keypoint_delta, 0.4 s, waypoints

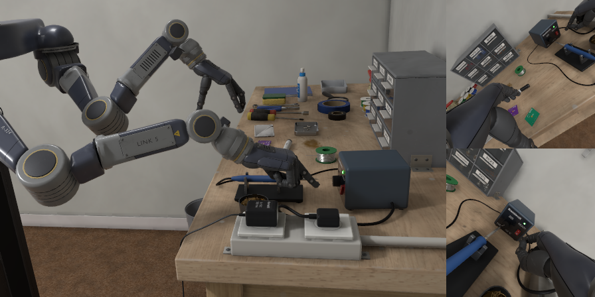R 112 413 848, 29 96 -1, 96 -29 -1, 0, tips 33 78 95, 28 106 124, 5 40 64, -10 37 59, -22 38 54. L -31 312 1211, 0 100 0, -98 0 19, 96, tips 15 12 123, 21 -106 124, 4 -106 125, -13 -107 122, -28 -104 102. Camera 461, -2 34 94, 100 7 0

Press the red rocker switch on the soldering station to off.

R503502501t501500500i500504498m500500500r500500500l500500500 L500500500500500500500500500
